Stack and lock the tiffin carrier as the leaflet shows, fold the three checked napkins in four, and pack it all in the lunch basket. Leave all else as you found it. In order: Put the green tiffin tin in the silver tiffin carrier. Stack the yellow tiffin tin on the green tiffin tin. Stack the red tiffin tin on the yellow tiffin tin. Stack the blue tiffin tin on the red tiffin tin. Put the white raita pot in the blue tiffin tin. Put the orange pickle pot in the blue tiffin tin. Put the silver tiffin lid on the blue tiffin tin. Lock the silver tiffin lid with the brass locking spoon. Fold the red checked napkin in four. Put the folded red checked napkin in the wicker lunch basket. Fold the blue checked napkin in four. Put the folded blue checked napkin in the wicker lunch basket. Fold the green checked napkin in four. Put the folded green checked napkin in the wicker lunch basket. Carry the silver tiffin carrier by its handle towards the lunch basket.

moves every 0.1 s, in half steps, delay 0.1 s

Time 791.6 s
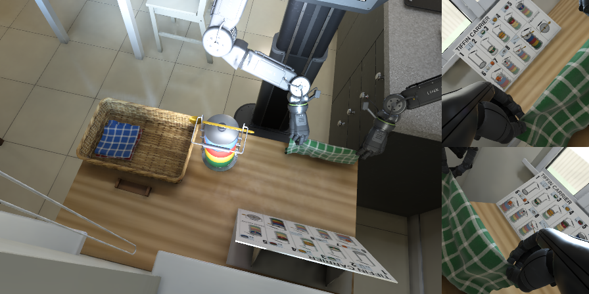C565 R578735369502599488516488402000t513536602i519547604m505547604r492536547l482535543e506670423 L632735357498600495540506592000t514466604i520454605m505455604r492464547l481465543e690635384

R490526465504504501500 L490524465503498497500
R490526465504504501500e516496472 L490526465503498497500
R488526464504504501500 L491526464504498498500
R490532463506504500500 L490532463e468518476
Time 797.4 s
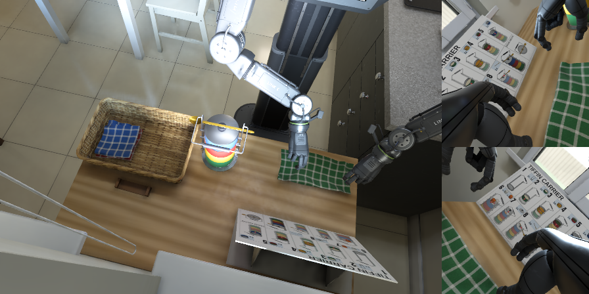C565 R576735351501598482506482402048t512509604i520569605m505570605r492533555l482533550e512669416 L619731335500600499578500563038t512486604i520436605m505435605r492466555l482468550e680628366

R532484530480500499500t500498500i500503500m500502500 L475468511502538501500
R533484533477500499500t500498500m500502500 L475468511502538501500t500501500i500499500m500499500
R534484534477500499500t500497500i500503500m500503500 L475468511500538500500
R535484532477500499500 L475470511500538500500t500502500i500499500
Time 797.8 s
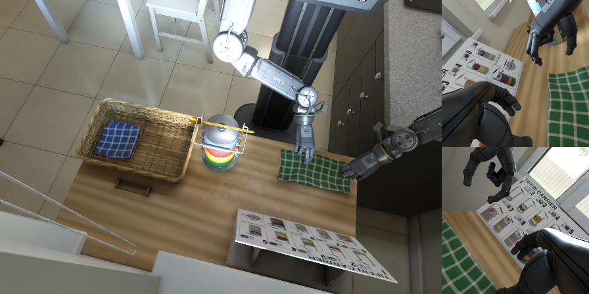C565 R582733355502596471506471404053t512507604i520572605m505572605r492533555l482533550e514671420 L614726337499600500590501543039t512486604i520435605m505434605r492466555l482468550e678623361

R535484532477500499500t500497500i500503500m500503500 L475470511500538500500
R535484532477500499500 L477470509500538500500i500499500m500499500
R534484531477500499500t500497500i500503500m500503500 L475468511502538501500
R535484532479500498500e527506512 L475468511502538501500i500499500m500499500
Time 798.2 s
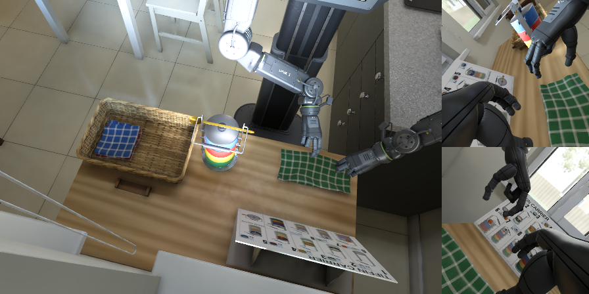C565 R588730360502591459505459409059t512504604i520575605m505575605r492533555l482533550e518673424 L610720338499600500598501521042t512488604i520434605m505434605r492466555l482468550e674617357

R534484534479500498500t500497500i500503500m500503500 L475468511500538500500
R534484534479500498500e532508521 L475468511500538500500t501501500i500499500m500499500e479478482
R535484532477500499500t500496500i500503500m500503500e537510534 L475468511500538500500e479480485
R534486531477500499500e539508541 L475468511500538500500t500501500i500499500m500499500e479482485
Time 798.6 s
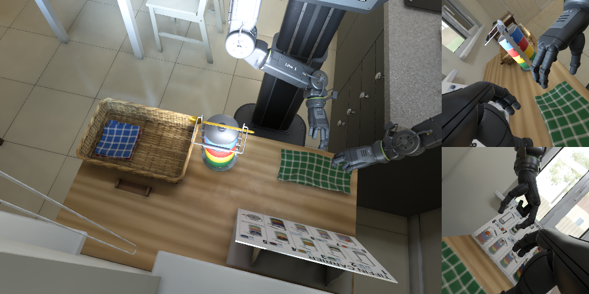C565 R594727365503585447505447415065t512501605i520579605m506578605r492533555l482533550e523674427 L606715340498600500600502498043t512488604i520433605m505433605r492466555l482468550e670612353

R531488529480500499500t500497500i500502500m500503500e536506535 L475470511500538500500t500501500e474480484
R523490525483500499500t500498500i500502500e529504527 L475470511500538500500t500501500i500499500e478484486
R519490521486500498500e525502523 L479474509500532500500
R517492517488500498500e521502518 L482480506502524501500
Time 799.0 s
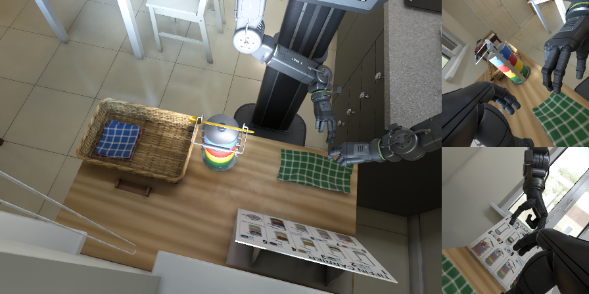C565 R600725370504578437504437422072t512497604i520581605m506581605r492533555l482533550e529676434 L602710341498600500597502475045t513489604i520432605m505432605r492466555l482468550e667609350

R512494513493500499500e515500513 L489488504502514501500
hold
hold
hold
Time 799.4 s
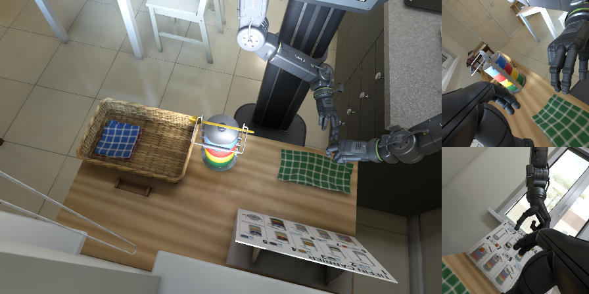C565 R602724372504574433504433426073t512496604i520582605m506582605r492533555l482533550e532676436 L600707342498600501594503465045t513490604i520432605m505432605r492466555l482468550e665608349

hold
R499502502 L499502504
R499510502e498512499 L499510504e502512501
R499522502e498526499 L500522503e502526501
R499538502e497542500 L499538502e502540501
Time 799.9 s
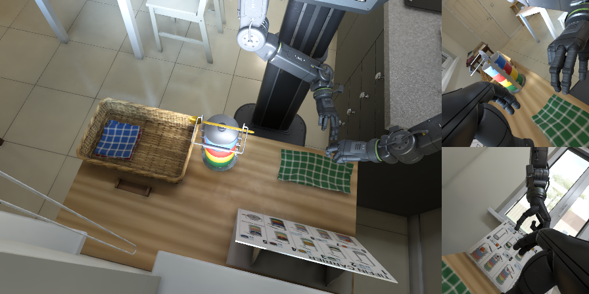C565 R602725372504574433504433426073t512496604i520582605m506582605r492533555l482533550e532676436 L600709342498600501594503465045t513490604i520432605m505432605r492466555l482468550e665608349

R499550502e500550500 L499550502e500552500
R499562502e504554498 L497562503e497562500
R499562502e504554498 L497562503e497562500
R499560502e504552498 L499560502e497562500
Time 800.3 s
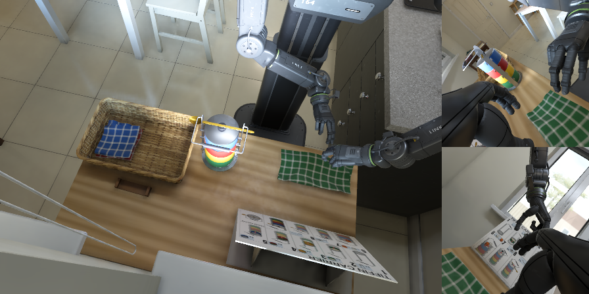C565 R602734371504574433504433426073t512496604i520582605m506582605r492533555l482533550e533684436 L600718342498600501594503465045t513490604i520432605m505432605r492466555l482468550e665617350

R497552503e500552500 L499552502e500554500
R499550504e500552500 L499550502e500552500
R499550504e500552500 L497548503e500552500
R499552502e501552498 L499550502e500552500
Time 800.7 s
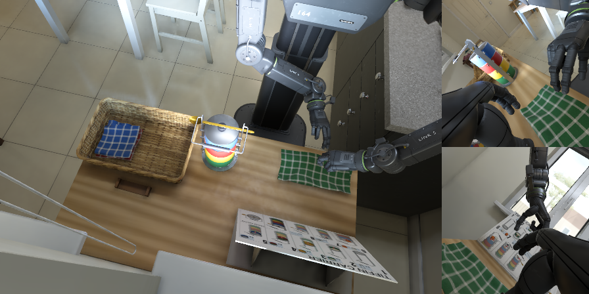C565 R602744372504574433504433426073t512496604i520582605m506582605r492533555l482533550e533693436 L600728342498600501594503465045t513490604i520432605m505432605r492466555l482468550e665627350

R499550502e500552500 L499550502e500552500
R499552502e500552500 L499552502e500554500
R499552502e500552500 L497550503e500554500
R499550502e498552499 L499550504e500552500
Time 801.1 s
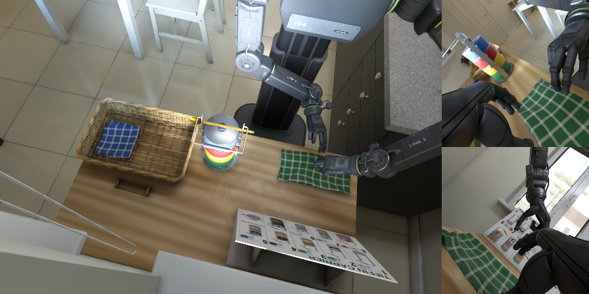C565 R602753372504574433504433426073t512496604i520582605m506582605r492533555l482533550e533702436 L600737342498600501594503465045t513490604i520432605m505432605r492466555l482468550e665636350

R499548502e498552499 L500550503e500552500
R499548502e498552499 L499548502e500550500
R499542502e497552500 L499540502e503544500
R499530502e494544500 L499528502e503534500
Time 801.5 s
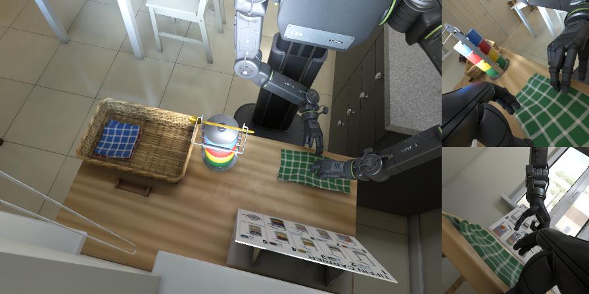C565 R602763371504574433504433426073t512496604i520582605m506582605r492533555l482533550e533714436 L600747342498600501594503465045t513490604i520432605m505432605r492466555l482468550e665647350

R499516502 L499516502
hold
hold
hold
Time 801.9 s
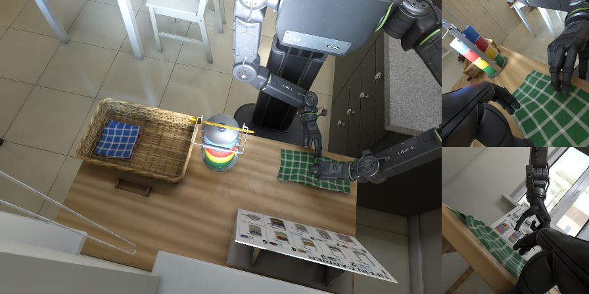C565 R602765371504574433504433426073t512496604i520582605m506582605r492533555l482533550e532717436 L600749342498600501594503465045t513490604i520432605m505432605r492466555l482468550e665649350

hold
R500506503
R500510503
R502514501
R502516501
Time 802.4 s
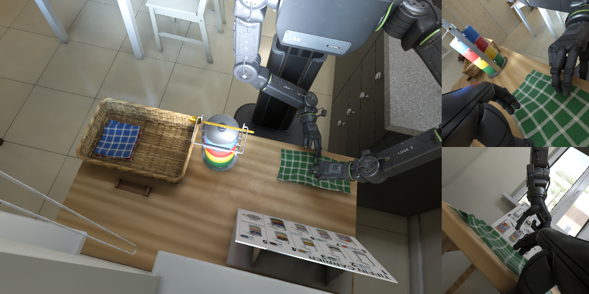C565 R602766372504574433504433426073t512496604i520582605m506582605r492533555l482533550e533717436 L600749342498600501594503465045t513490604i520432605m505432605r492466555l482468550e665649350

R502516501
R500516503
R500514503
R500514503
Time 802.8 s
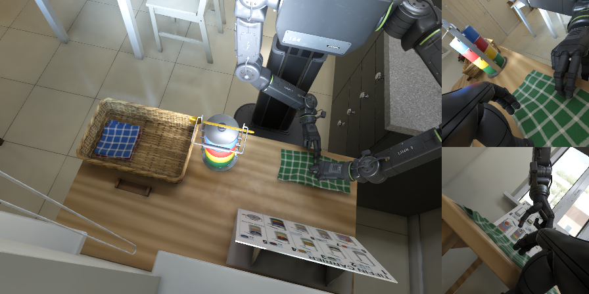C565 R603769371504574433504433426073t512496604i520582605m506582605r492533555l482533550e535717436 L600749342498600501594503465045t513490604i520432605m505432605r492466555l482468550e665649350

R499512502
R499510502
R499506502
Rt500503500i500497500m500497500
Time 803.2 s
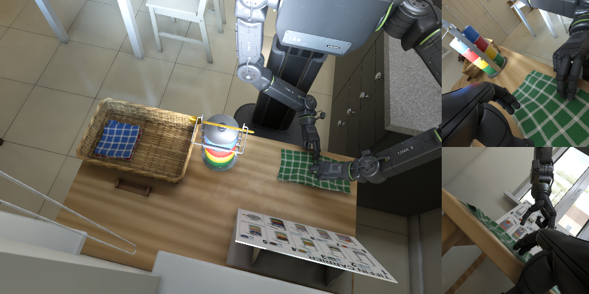C565 R603771371504574433504433426073t512496604i520582605m506582605r492534555l482533550e536717435 L600749342498600501594503465045t513490604i520432605m505432605r492466555l482468550e665649350

R500502503t500504500m500498500
R500500506t500509501i500496501m500496500r500500498l500500498
R502498507t500511501i500494501m500494500
R502496507t500507500i500495500m500495500r500500498e501502511
R502494507t500506500i500494500m500495500r500500498l501500498
R501494508t500502500m500496500r500500498
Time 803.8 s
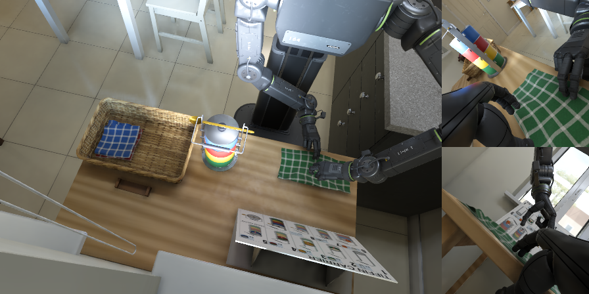C565 R603770372504574433504433426057t512508605i520578606m506577605r492534553l482533548e536717436 L600749342498600501594503465045t513490604i520432605m505432605r492466555l482468550e665649350

R501494508t500499499m500496500r500500503l500500502
R502494510t500500499i500496500m500495500
R504494508t500502499m500495500
R504492508t500504500i500494500m500495500
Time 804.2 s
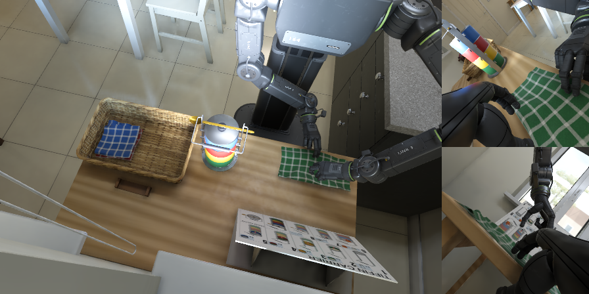C565 R604769373504574433504433426052t513509605i520573606m505573605r492534554l482533549e536717437 L600749342498600501594503465045t513490604i520432605m505432605r492466555l482468550e665649350

R502492507t500504500i500496500m500495500
R502492507t500504500i500494500m500495500
R502494507t500504500i500495500m500495500
R502494507t500504500i500495500m500495500
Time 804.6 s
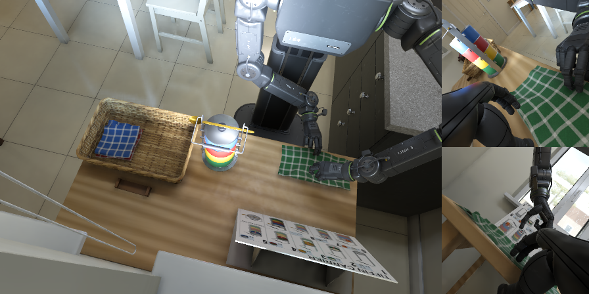C565 R604768374504574433504433426041t513513604i520567606m505567605r492534555l482533550e536717438 L600749342498600501594503465045t513490604i520432605m505432605r492466555l482468550e665649350

R502494507t500504500i500494500m500495500
R502494507t500503500i500494500m500495500e501500511
R501494508t500503500i500494500m500495500e502500513
R502494510t500504500i500495500m500495500
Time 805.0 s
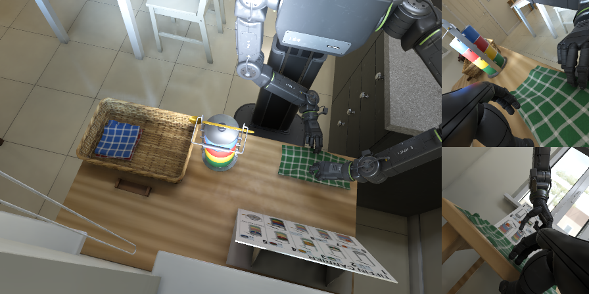C565 R605767375504574433504433426030t513518604i520560606m505561605r492534555l482533550e536717439 L600749342498600501594503465045t513490604i520432605m505432605r492466555l482468550e665649350

R502496513t500504500
R502498513t500499500m500499500
R501500514t500504499i500495499m500497499r500500499
R501500514t500502500i500499500m500499500r499500500
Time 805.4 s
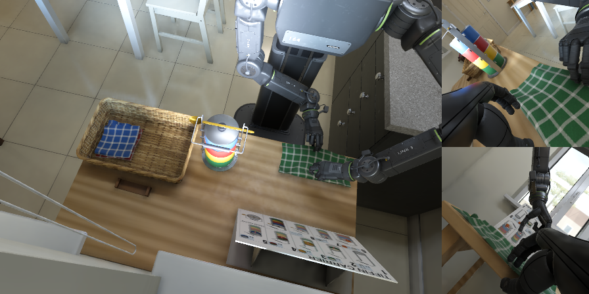C565 R605767377504574433504433426023t513521604i520557606m505557605r492534555l482533550e536717441 L600749342498600501594503465045t513490604i520432605m505432605r492466555l482468550e665649350

Rt500503499i500497499m500498499
Rt500506499i499494499m500496499r500500499l500500499
Rt500500501i500500499m500499500r500500501l500500501
Rt500499501i500501500
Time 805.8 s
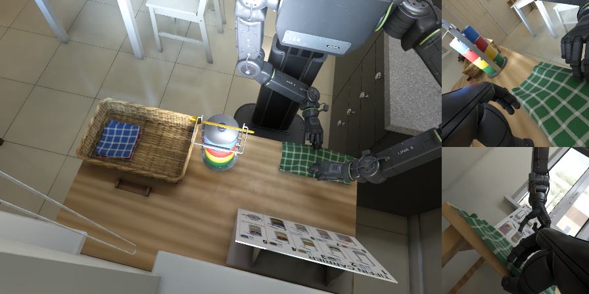C565 R606767378504574433504433426018t513524604i520555605m506556605r491534555l482533550e536717442 L600749342498600501594503465045t513490604i520432605m505432605r492466555l482468550e665649350

Rr500500501l500500501
Rt500499500
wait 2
R499494502
R498490499t500497500i500502500m499501500
R498488496m499502500
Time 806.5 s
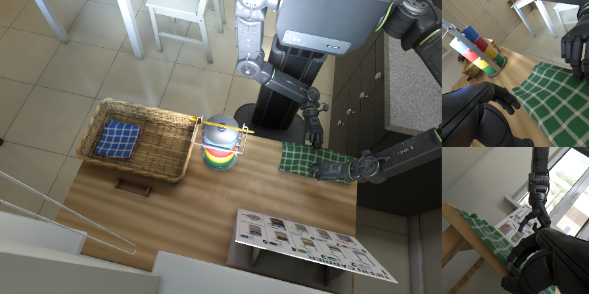C565 R606766378504574433504433426020t513523604i520556605m505556605r492534556l482533551e536717442 L600749342498600501594503465045t513490604i520432605m505432605r492466555l482468550e665649350

R495492493i500502500m500502500
R493496489t500497500i500503500m500504500
R493502486t500498500i500502500m501502500
R493506486t500495500i500505500m500505500
